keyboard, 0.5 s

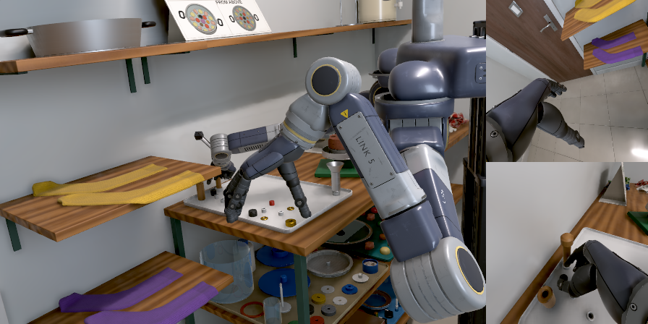R -158 499 1570, -49 82 30, 52 0 85, 16, tips 15 25 125, 16 69 126, 7 43 74, -10 40 66, -22 39 60. L 18 285 695, 0 100 0, 97 0 -23, 96, tips 15 12 123, 21 -106 124, 4 -106 125, -13 -107 122, -28 -104 102. Base. Camera 567, -3 27 96, 100 9 0

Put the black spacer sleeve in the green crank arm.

R> a1 f8 w2
